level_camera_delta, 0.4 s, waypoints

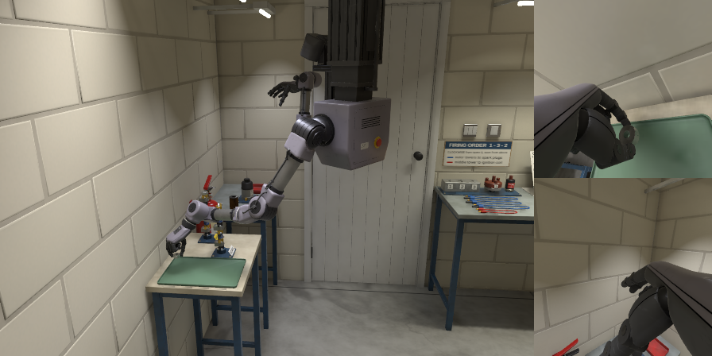R 39 222 2193, -67 74 0, -42 -38 82, 96, tips 15 -12 123, 26 105 124, 5 106 125, -16 106 122, -40 102 103. L -416 831 1663, 0 100 0, 93 0 37, 12, tips 14 -27 124, 22 -65 126, 5 -44 68, -11 -40 60, -27 -38 55. Base. Camera 912, -1 28 96, 100 2 0

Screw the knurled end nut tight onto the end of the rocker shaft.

L547419541500496499488t503491498i499510497m500500495r500499496l500499497 B500500500
